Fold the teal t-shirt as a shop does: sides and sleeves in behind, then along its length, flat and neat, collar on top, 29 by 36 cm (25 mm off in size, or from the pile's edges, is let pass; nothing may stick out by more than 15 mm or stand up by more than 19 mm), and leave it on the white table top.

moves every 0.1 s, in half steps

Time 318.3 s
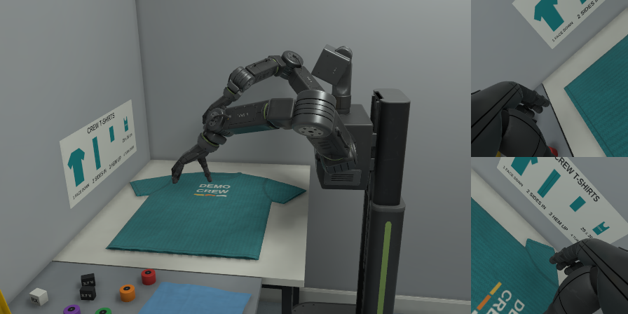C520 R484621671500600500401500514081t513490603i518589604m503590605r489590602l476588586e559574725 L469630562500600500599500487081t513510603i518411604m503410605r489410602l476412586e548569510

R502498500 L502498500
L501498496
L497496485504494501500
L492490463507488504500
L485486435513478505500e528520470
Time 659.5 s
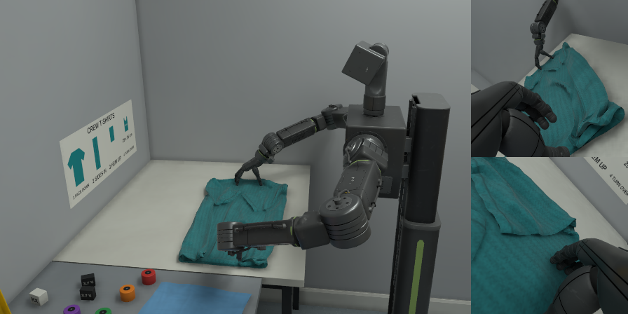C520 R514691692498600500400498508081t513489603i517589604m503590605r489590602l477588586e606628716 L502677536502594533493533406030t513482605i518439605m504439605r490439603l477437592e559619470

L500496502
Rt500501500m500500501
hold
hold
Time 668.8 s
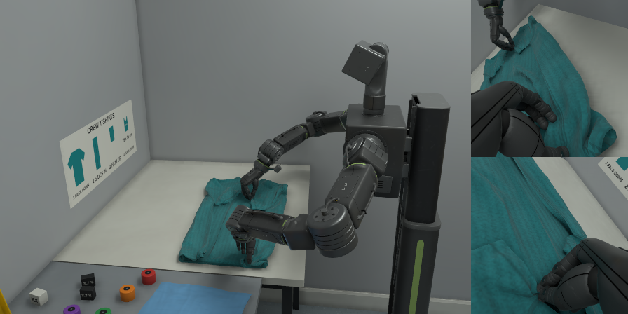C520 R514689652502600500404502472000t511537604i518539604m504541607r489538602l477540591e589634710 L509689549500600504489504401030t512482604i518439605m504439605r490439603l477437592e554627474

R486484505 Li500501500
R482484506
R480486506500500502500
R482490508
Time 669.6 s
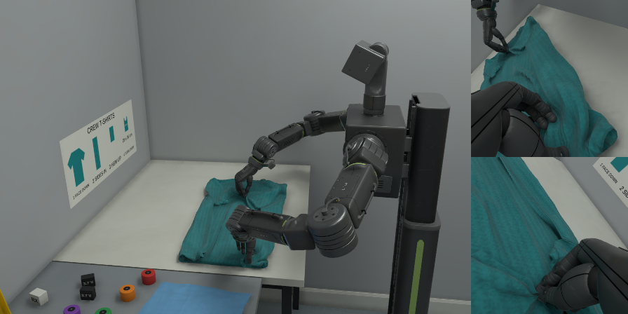C520 R508686654501600500404501472000t511537604i518539604m504541607r489538602l477540591e587632709 L509689549500600504489504401030t512482604i518440605m504439605r490439603l477437592e554627474

hold
hold
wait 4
R500496500504500501500 Li500500499
R498494500506500501500 Lt500500499
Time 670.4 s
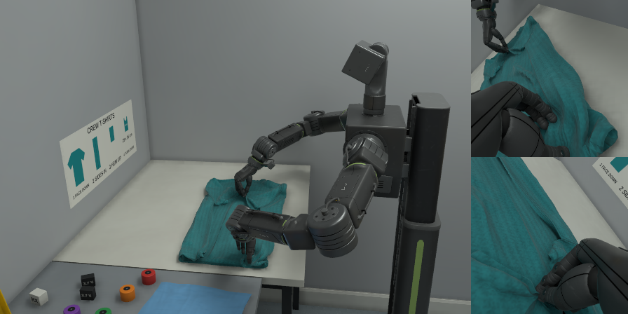C520 R508686654501600500404501472000t511537604i518539604m504541607r489538602l477540591e586632709 L509689549500600504489504401030t513482605i518440606m504439605r490439603l477437592e554627474

R494490499509500504500
R493486496513500505500
R488486497517500506500
R484488496519500507500
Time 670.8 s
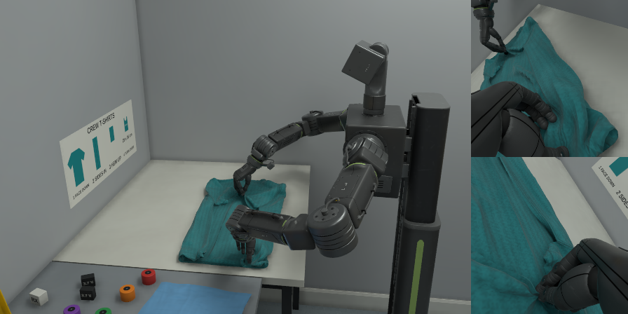C520 R506684654498600508404500472000t511537604i518539604m504541607r489538602l477540591e584632708 L509689549500600504489504401030t513482604i518439605m504439605r490439603l477437592e554627474

R480492497515500506500
R475496500511500505500
R471500501
R470502503
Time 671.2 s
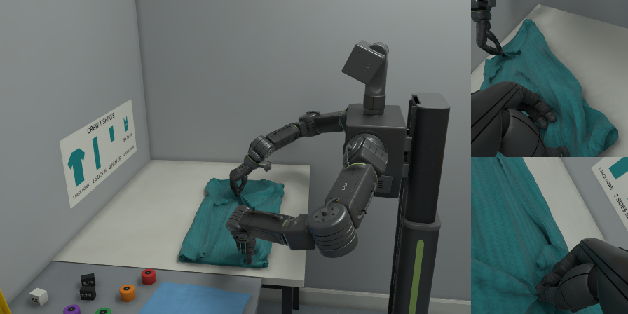C520 R502683654496599514404500472000t511537604i518539604m504541607r489538602l477540591e581633706 L509689549500600504489504401030t513482604i518439605m504439605r490439603l477437592e554627474

R472506504498500500500 Lt500500501i500500501
R479508503494500499500
R485514503488500497500
R491518504486500497500
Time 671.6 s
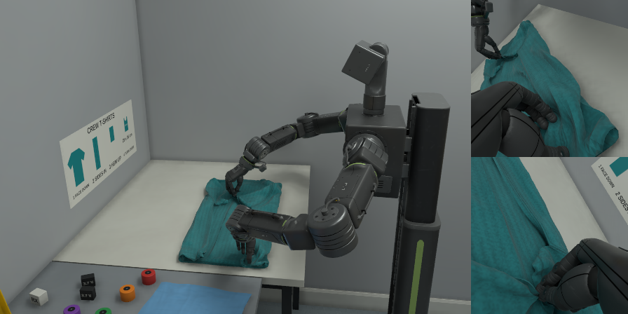C520 R498685654497599510404500472000t510537604i518539604m504541607r489538602l477540591e579633705 L509689549500600504489504401030t512482605i518439606m504439605r490439603l477437592e554627474

R495518503486500497500 Lt501501500
R498516501490500498500
R500510502 Li500500499
hold
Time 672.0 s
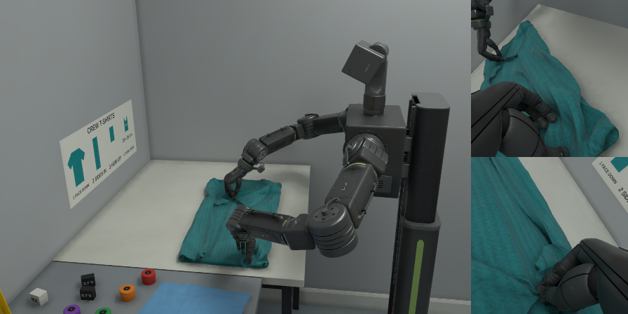C520 R497688654499600505404500472000t510537604i518539604m504541607r489538602l477540591e579634705 L509689549500600504489504401030t513482605i518440605m504439605r490439603l477437592e554627474

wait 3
Rt507531482m501487492
Rt505521489i499493497m500495495r500505501l499505501
Rt503498498i500508501m500509499r499513501l498511502
Rt502484501i501515501m500516499r499521501l500520501
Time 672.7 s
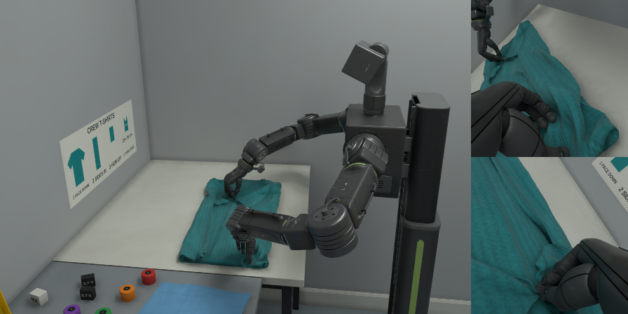C520 R497688654499600505404500472000t511539603i518540605m503544607r489543603l475545592e579635705 L509689549500600504489504401030t513482605i518439605m504439605r490439603l477437592e554627474

Rt502479501i501519501m501515499r500514499
Rt502478501i499519498m500512499r501507499 Li500500501
Rt501491500i499511499m500505499r501504499l501504499
Rt500498500i499503499l501502499
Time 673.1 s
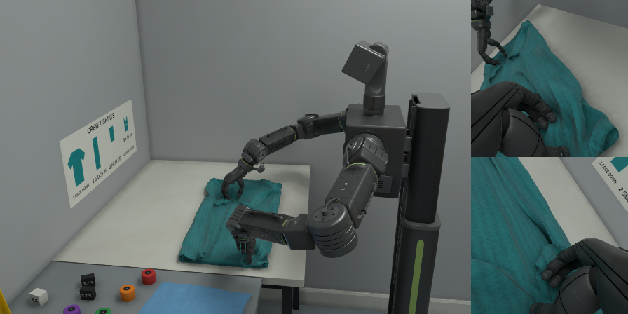C520 R497688654499600505404500472029t513518604i518559605m503559605r489557602l476560593e579635705 L509689549500600504489504401030t513482605i518439605m504439605r490439603l477437592e554627474

Ri500499500
R500500500t500502500
Lt500500501
Lt500500501
R500498500 Lt500500499i500500499
Lt500500499
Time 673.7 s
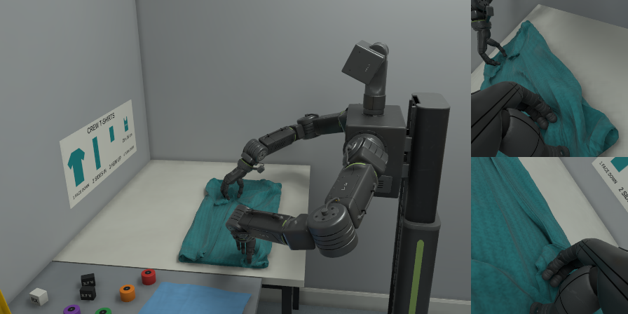C520 R497688654499600505404500472028t513519604i518560605m503560605r489560602l477562592e579635705 L509689549500600504489504401030t513482605i518440606m504439605r490439603l477437592e554627474

R498498501
hold
hold
hold
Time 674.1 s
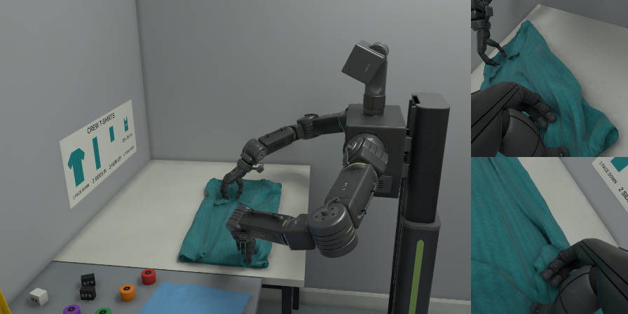C520 R497688654499600505404500472028t513519604i518560605m503560605r489560602l477562592e579635705 L509689549500600504489504401030t513482604i518439605m504439605r490439603l477437592e554627474

hold
R502490500498500500500 L502488500
R502482500498502500500e497488503 L502476500
R501472502496506499500e499484506 L500466502t500500501i500500501
R501468504496510499500e499484506 L493460502
